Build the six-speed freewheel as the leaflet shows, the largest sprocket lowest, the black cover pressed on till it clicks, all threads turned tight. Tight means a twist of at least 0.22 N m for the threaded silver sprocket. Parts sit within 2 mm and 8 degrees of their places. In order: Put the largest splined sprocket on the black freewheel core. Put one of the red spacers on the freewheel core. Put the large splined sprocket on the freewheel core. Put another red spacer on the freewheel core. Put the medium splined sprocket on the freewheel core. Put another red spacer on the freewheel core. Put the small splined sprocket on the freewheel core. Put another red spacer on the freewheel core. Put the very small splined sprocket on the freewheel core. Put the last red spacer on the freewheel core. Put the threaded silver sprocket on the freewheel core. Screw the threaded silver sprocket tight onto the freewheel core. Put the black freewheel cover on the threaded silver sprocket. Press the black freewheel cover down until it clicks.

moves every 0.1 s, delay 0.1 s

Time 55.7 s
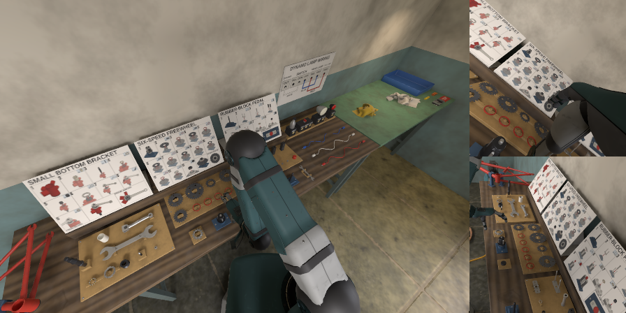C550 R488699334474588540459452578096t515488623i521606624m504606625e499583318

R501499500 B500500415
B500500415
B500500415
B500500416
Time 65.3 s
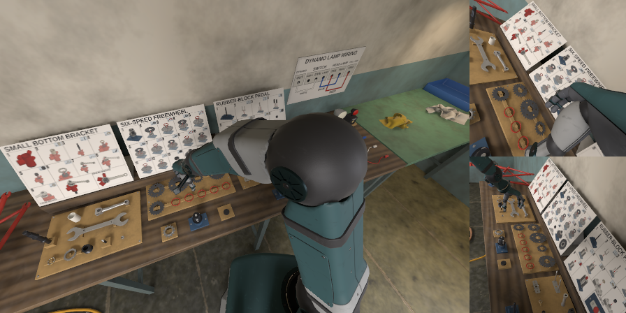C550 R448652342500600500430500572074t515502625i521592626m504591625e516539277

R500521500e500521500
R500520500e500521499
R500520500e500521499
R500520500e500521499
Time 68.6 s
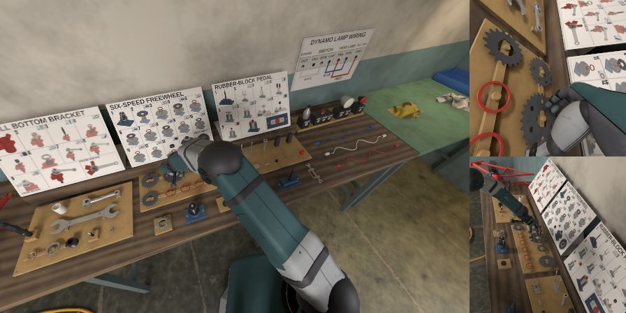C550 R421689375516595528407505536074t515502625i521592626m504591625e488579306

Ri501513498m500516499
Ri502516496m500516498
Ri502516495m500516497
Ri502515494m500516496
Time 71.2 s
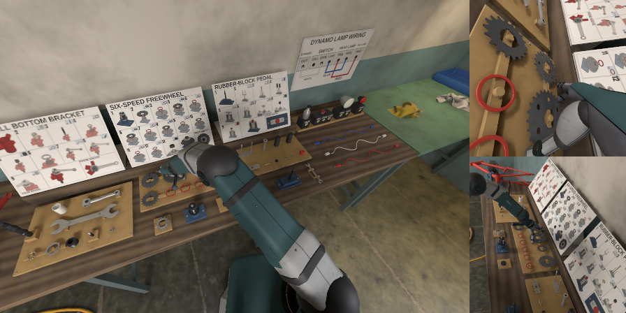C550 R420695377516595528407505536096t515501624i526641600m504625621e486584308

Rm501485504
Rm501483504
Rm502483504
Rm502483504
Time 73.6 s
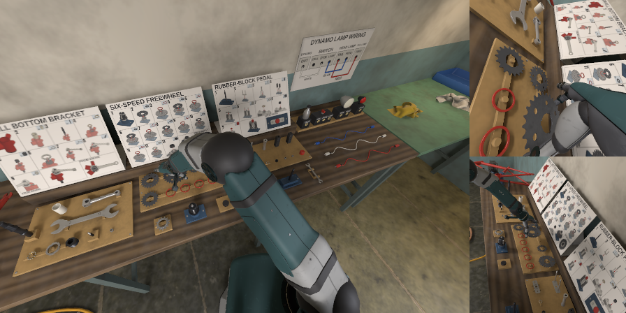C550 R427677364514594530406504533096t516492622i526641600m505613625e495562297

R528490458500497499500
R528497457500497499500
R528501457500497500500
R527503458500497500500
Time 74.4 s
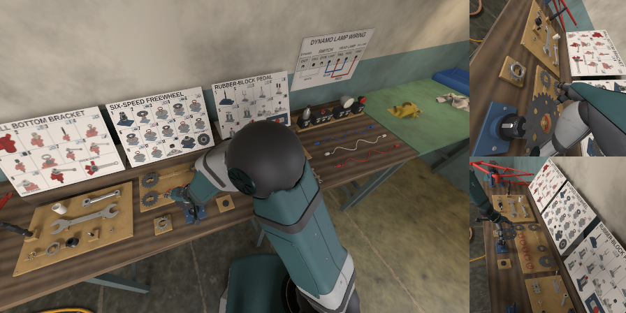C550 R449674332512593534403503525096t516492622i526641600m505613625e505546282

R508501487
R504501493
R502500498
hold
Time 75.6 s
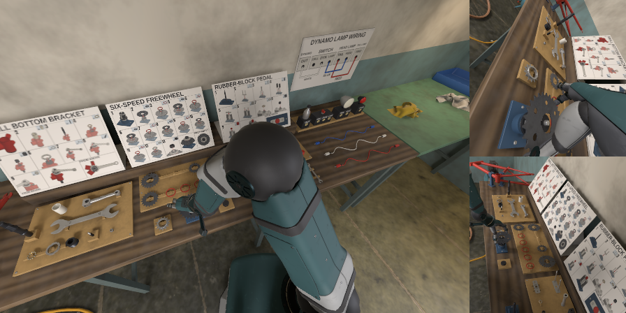C550 R452679327512593535402504521096t516492622i526641600m505613625e503547282

R500501499
R500501499
R500502500
R500502501498504501500
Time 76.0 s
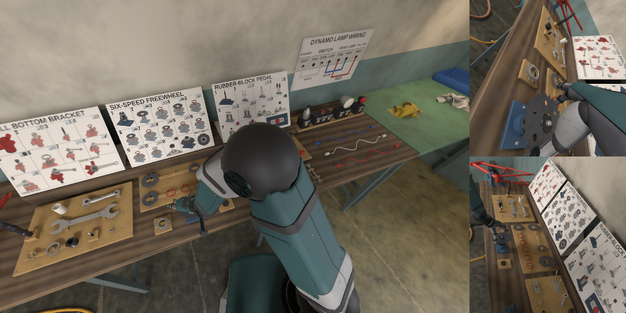C550 R452680327512593535402504521096t516492622i526641600m505612625e503548283

R499501501495507502500
R499501501494508502500
R499501501494508502500
R500502500496505502500m498505498
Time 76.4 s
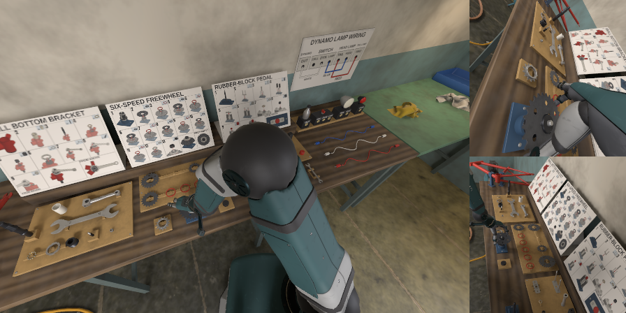C550 R451681327512595528404503529096t516491622i526641600m505612625e502548284

R500502500499502501500m496508496
R500503500m496510495
R499503501m497505498
R498505501m501498501
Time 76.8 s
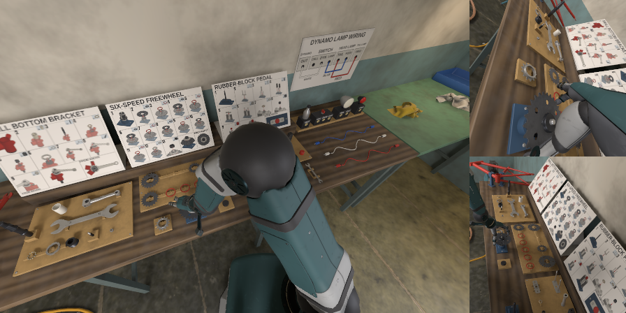C550 R452682327512596524406503534096t516493623i526641600m502619622e502549284

R498506501m503494503
R498505501
hold
hold
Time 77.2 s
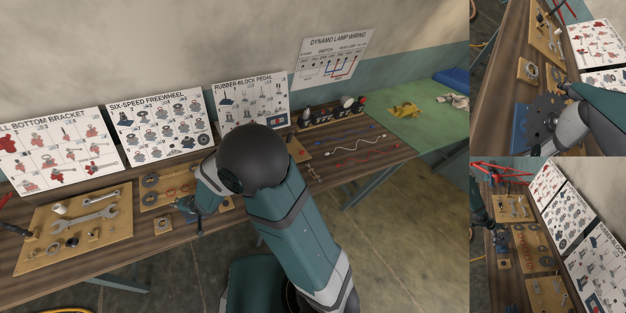C550 R452684327512596524406503534096t516494623i526641600m504616624e500550286

R500500500500500500500
hold
hold
Rm500499500
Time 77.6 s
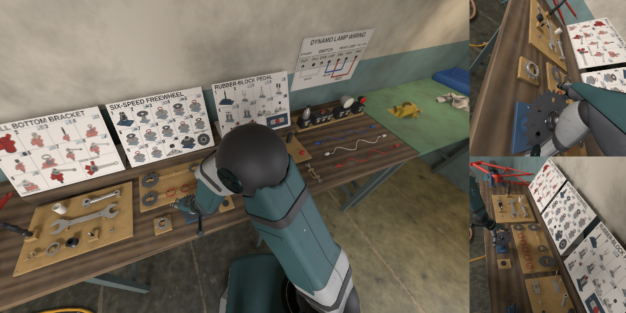C550 R452684327512596524406503534096t516495623i526641600m504615624e500550286

Rm500498501
Rt499500500m500502500
Rt500501500m500513495
Rt500501500m500516493
Rm500514494
Rm500505498
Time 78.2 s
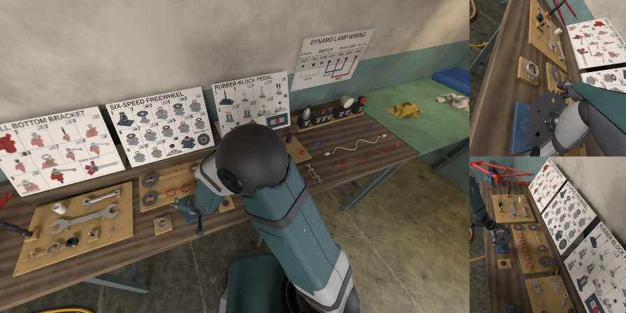C550 R452684327512596524406503534096t516494623i526641600m504629619e500550286

Rm500499501
Rt500502501
hold
Rm500499501
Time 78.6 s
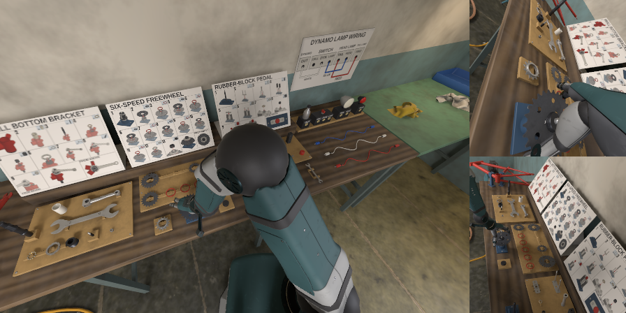C550 R452684327512596524406503534096t516493623i526641600m504630619e500550286

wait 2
R501497499
R503492499
R503486499
R502482499
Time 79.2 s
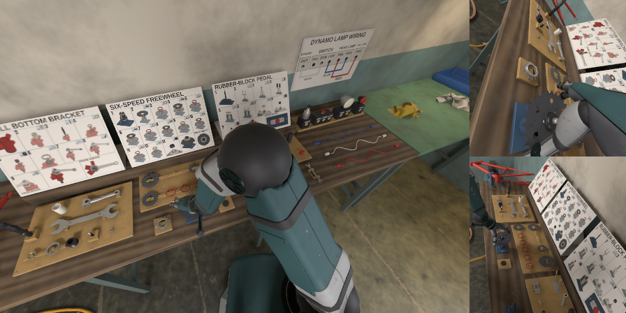C550 R452682327512596524406503534096t516494623i526641600m504629619e502549285

R501479499
R500478500m500501500
R500485500
hold
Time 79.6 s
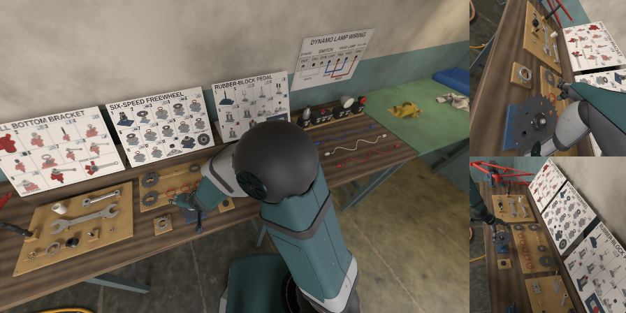C550 R453673326512596525406503534096t516495623i526641600m504630619e508544279

hold
hold
R503500497496505502500
R505500493493510503500
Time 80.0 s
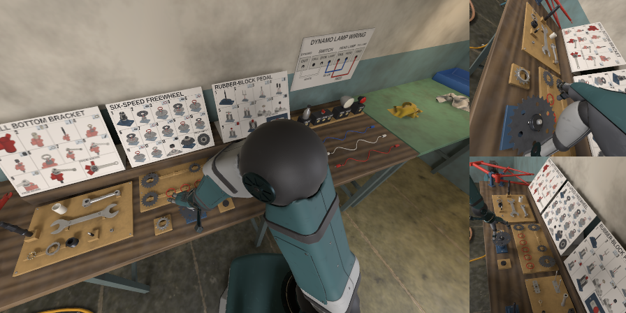C550 R453673326512596524406503534096t516495623i526641600m504630619e509543279

R505500491492512504500
R505500491492512505500
R504501491492512505500
R503503492492512505500
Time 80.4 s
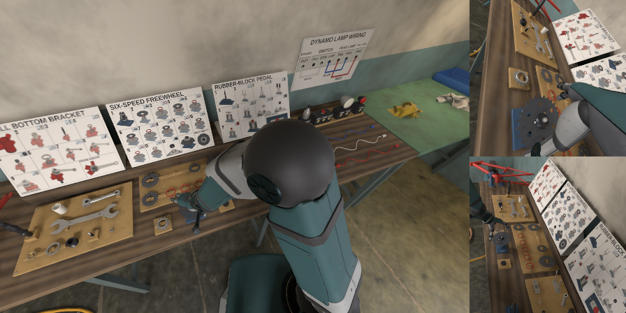C550 R455673322508599510414502550096t516495623i526641600m504630619e510542278

R500506493492512505500
R498507494493511505500
R498506497496507503500
R499505499
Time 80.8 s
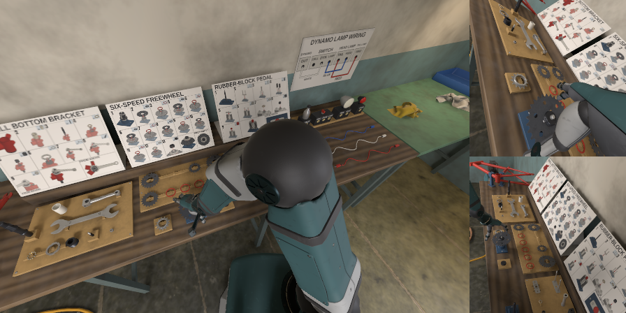C550 R455675319502600499423503564096t516495623i526641600m504630619e508543279

R500505500
R500505500
R500504500
R500504500
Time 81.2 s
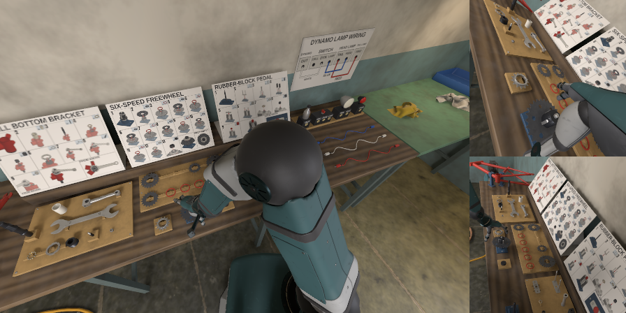C550 R454677319502600498423503564096t516495623i526641600m504630619e507544280

R500504500
R500504500
R501500500
R501496500
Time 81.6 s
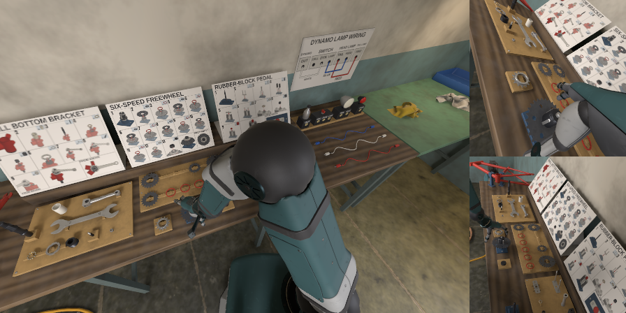C550 R454679319502600498423503564096t516495623i526641600m504630619e506545281

R500492500
R500491500
hold
hold
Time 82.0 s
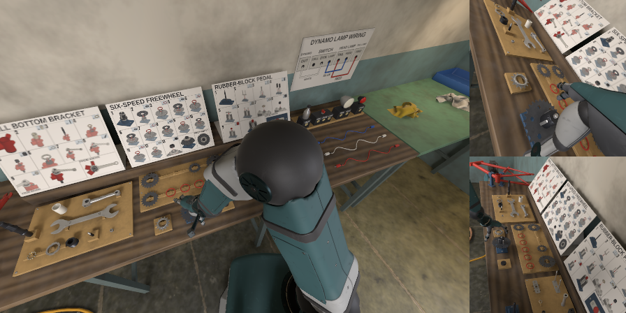C550 R454676319502600498423503564096t516495623i526641600m504630619e508544279

R500500500
hold
R500498500t500500501i498486512m500475506
R498493501t499508501i495453525m500464506
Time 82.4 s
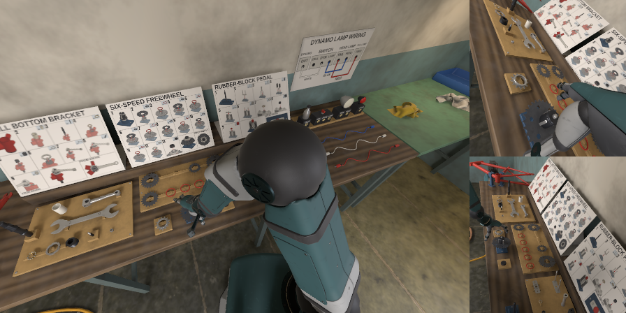C550 R454676319502600498423503564096t516495623i526641601m504630620e508544279

R495489504i496452523
R489491512i497462511
R482496520501501501500t500504500i499480502m500488500
R474499528t500503500i500494500m500488500
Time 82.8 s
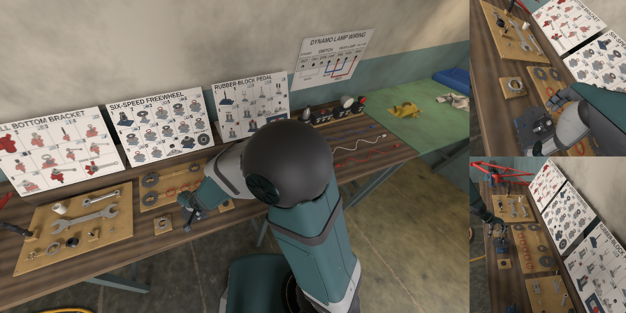C550 R451672322502600499424502564073t515503625i521590625m504595625e509543278

R470500532501501501500t500504500i500496501m500495500
R468500535501501501500t500505499i500498500m500496500
R467502535501501501500t500499500i500495500m500499500
R468508533501501501500t500501500i500499500m500497500
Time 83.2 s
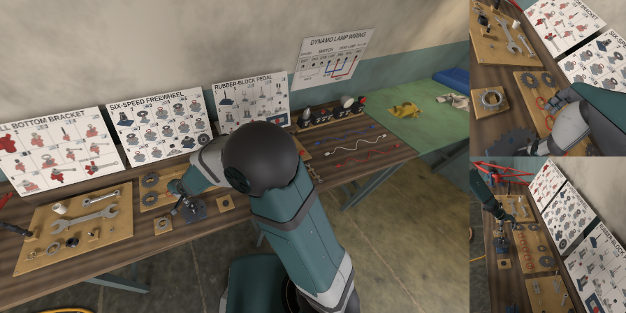C550 R438673336501600499425501566060t515509625i521584626m504585625e503548284

R469516531502501502500t500503500i500498500
R472523527t501508500i500497500m500497500
R475526522501500501500t500500499i500500499m500499500
R481524515t500499500i500502500m500501500
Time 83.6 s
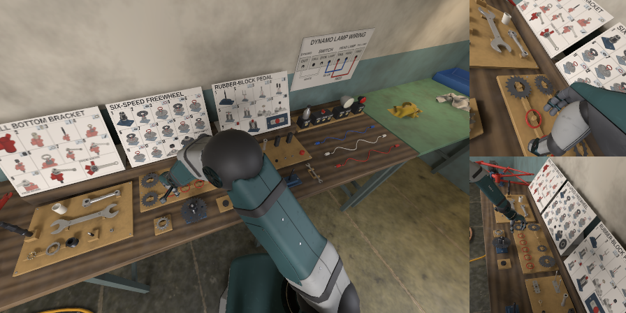C550 R425680348500600500425500566054t515512625i521581625m504583626e494559293

R486519511m500501500
R490514508
R493510505
R497505502
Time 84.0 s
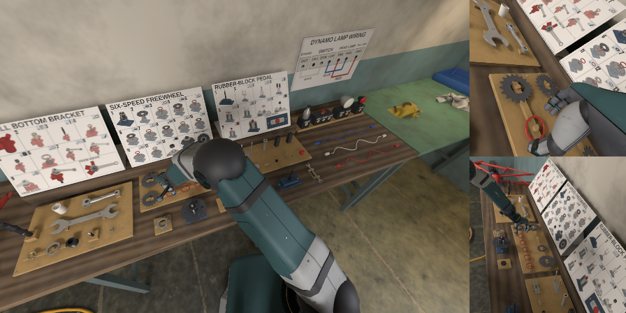C550 R419688353499600500425499566058t515510625i521583625m504583625e488569298

R499502501
hold
hold
R501504499
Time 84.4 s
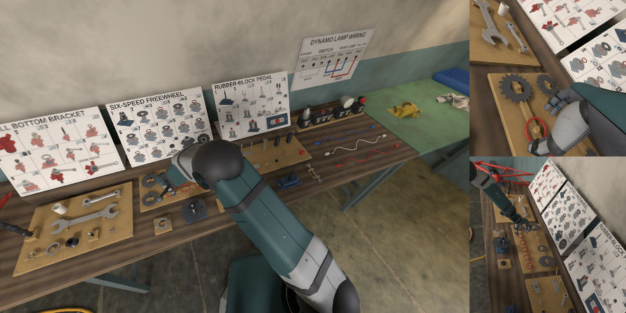C550 R418689353499600501425499566058t515510625i521583625m504583625e487571298

R502508499
R501510499
R500509500
R500507500
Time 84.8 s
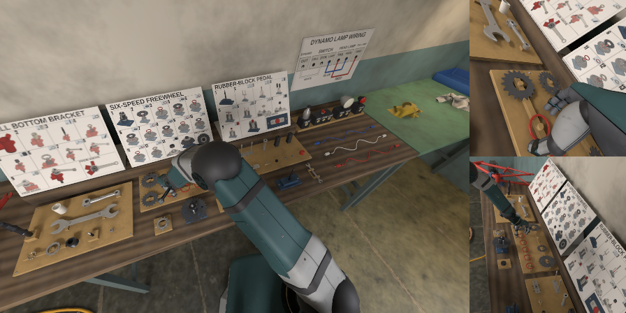C550 R419692353499600501425499566058t515510625i521583625m504583625e486572299

R501505500
R501503500
hold
hold
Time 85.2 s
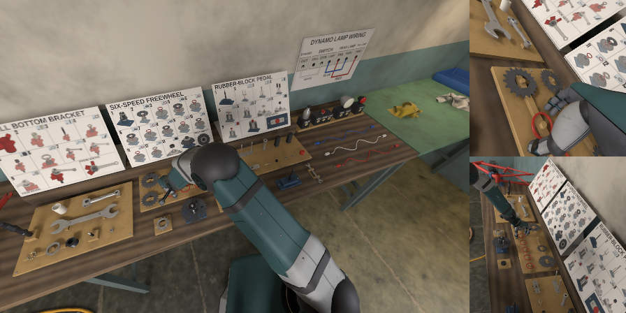C550 R419694353499600501425499566058t515510625i521583625m504583625e486574300

hold
Rt500505500i500495500m500495500
hold
Rt500505500i500495500m500495500
Rt500504500i500495500m500495500
Rt500504500i500495500m500495500
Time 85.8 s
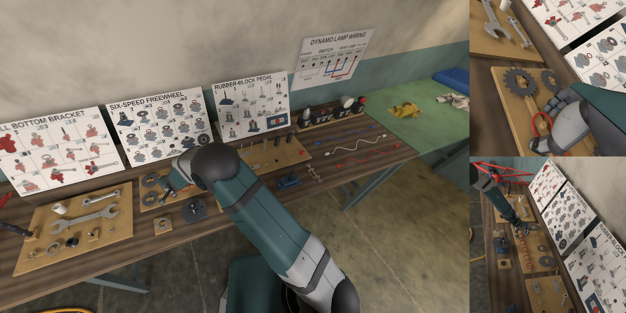C550 R419694353499600501425499566049t515514625i521579625m504579626e486574300

Rt500504500i500495500m500495500
Rt500504500i500495500m500495500
Rt500500499i500499500m500495500
Rt500501500i500499500m500499500
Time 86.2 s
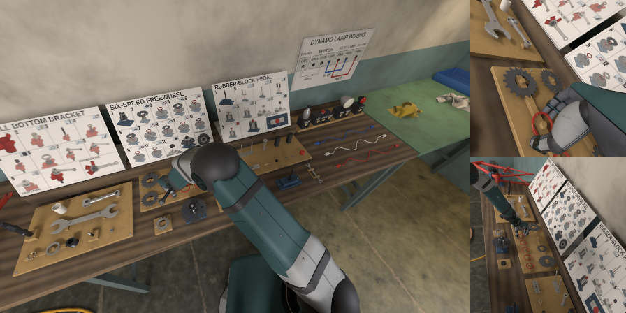C550 R419694353499600501425499566042t515517625i521574626m504573626e486574300

Rt500506499i500497499m500499499
Rt500511499i500494499m500499499
Ri500494499m500497499
Rt501510499
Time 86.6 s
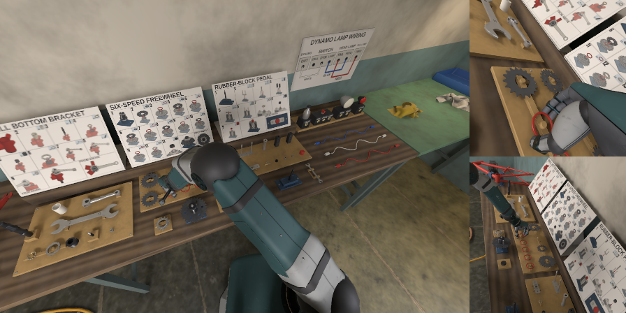C550 R419694353499600501425499566040t515517624i521573625m504572625e486574300

Ri500493499m500496499
hold
hold
R500495500
R500490500
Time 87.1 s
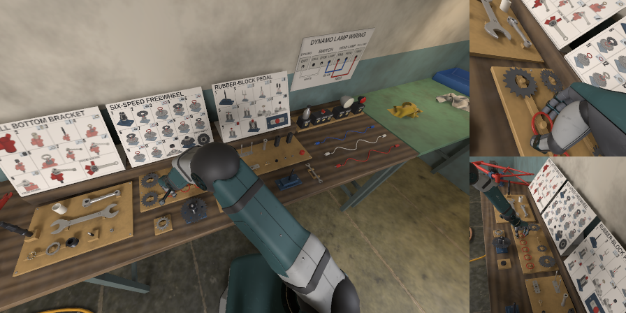C550 R419694353499600501425499566040t515517625i522573625m504572625e486574300

R500484499
R501478499
R502469499
R505463497
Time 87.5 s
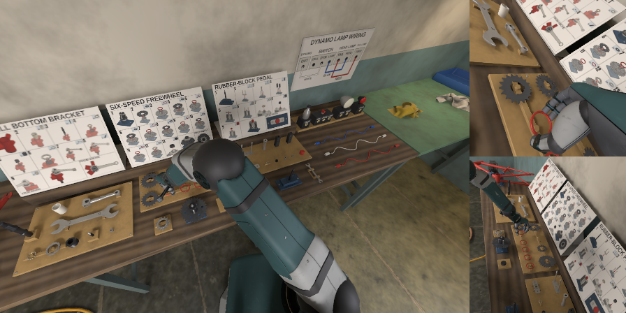C550 R419684353499600501425499566039t515518625i522573626m504571625e489567297

R516465488
R527473479500501500500
R536486473t501511498i499492498
R540497470499501500500
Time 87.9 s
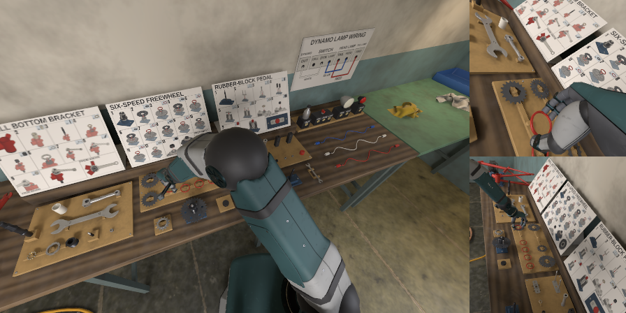C550 R427673347498600501425498566039t515518625i522573626m504571625e495557292

R540503470499501500500
R537503472499501500500
R531503476
R524502482499501499500
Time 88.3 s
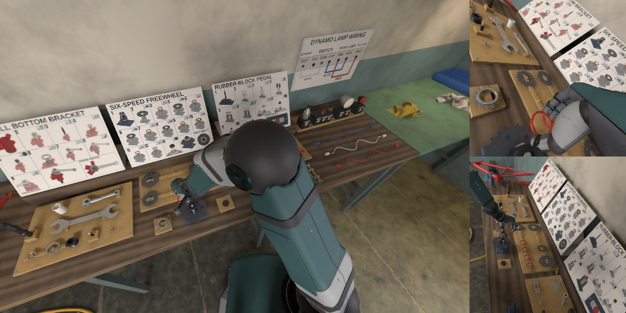C550 R443673334498600501427498568039t515518624i521573625m504571625e504549285

R517502487
R512501491
R506500495500500500500
hold
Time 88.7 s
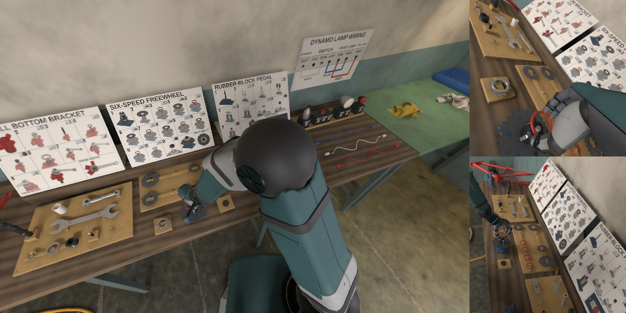C550 R450674329498600500427499568039t515518624i521573625m504571625e507546283

hold
hold
R501507501
R502514501501499499500
R501515502
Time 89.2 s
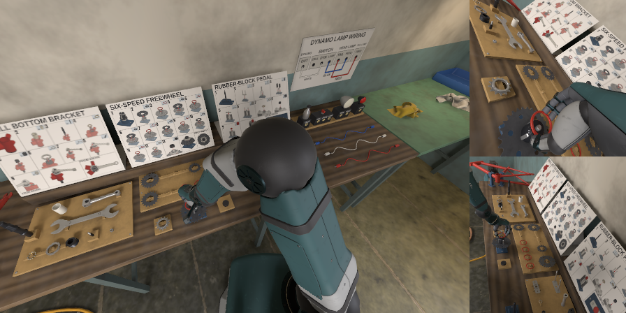C550 R450675329498600500427498568039t515518624i521573625m504571625e506546283

R501511501501499500500
R501507501
R501504501
R500502500
